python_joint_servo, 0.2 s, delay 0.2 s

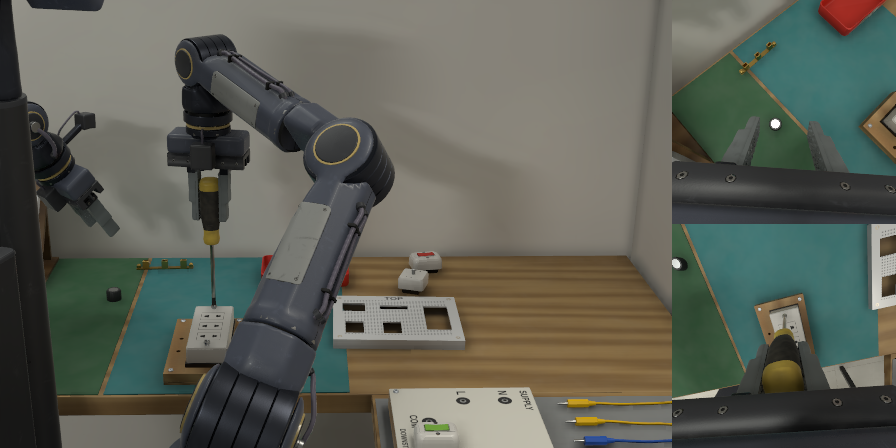R joints -9 49 60 64 -50 105 -131, 465 24 204, -1 1 -100, 19 -98 -1, 29. L joints 64 23 79 102 139 -49 -3, 512 240 144, 49 -25 -84, -45 -89 0, 50. Torso joints 394. Base. Camera -839 -609 726, 89 30 -35, 32 -95 0
right.servo_j([-0.161, 0.853, 1.055, 1.113, -0.880, 1.824, -2.290])
right.gripper.move(0.029)
left.servo_j([1.121, 0.409, 1.375, 1.783, 2.424, -0.851, -0.061])
left.gripper.move(0.050)
torso.move(0.394)
base.move(0.000, 0.000, 0.000)

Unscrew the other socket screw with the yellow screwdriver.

right.servo_j([-0.173, 0.841, 1.047, 1.099, -0.877, 1.832, -2.263])
right.gripper.move(0.000)
left.servo_j([1.122, 0.408, 1.376, 1.783, 2.425, -0.851, -0.061])
